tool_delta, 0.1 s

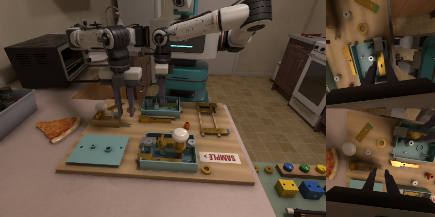R -135 350 527, 0 100 0, 100 0 -7, 31. L -3 373 671, 0 100 0, 7 0 100, 29. Base. Camera 1331, 0 53 85, 100 0 0

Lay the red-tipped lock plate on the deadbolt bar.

R500500500 L490494465499500500501 B500500500
